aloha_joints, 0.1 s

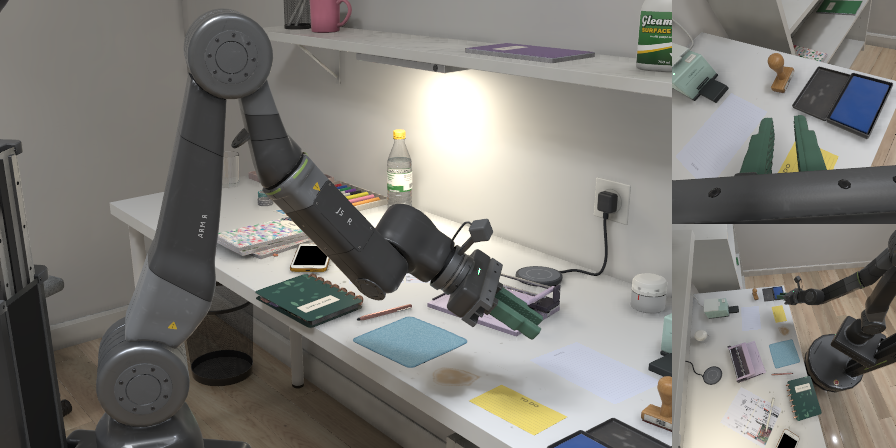R joints -23 26 115 -124 24 -26, 575 176 900, 83 -2 -56, -14 -97 -19, 18. Torso joints 309. Camera 502 -951 1422, -17 93 -32, 99 17 -3
[-0.400, 0.446, 2.003, -2.166, 0.420, -0.462, 0.17, 0.309]

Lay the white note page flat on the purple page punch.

[-0.343, 0.443, 1.954, -2.251, 0.233, -0.520, 0.17, 0.309]
